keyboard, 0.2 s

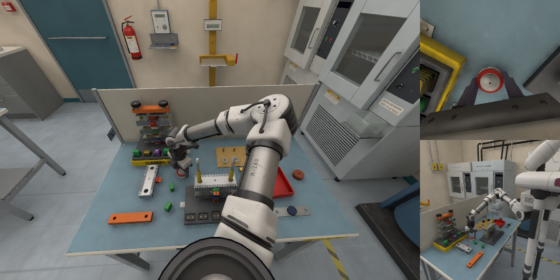R -134 624 434, -2 100 1, 74 2 -67, 52. Base. Camera 645, 0 69 72, 100 0 0

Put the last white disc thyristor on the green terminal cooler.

> r17 x12
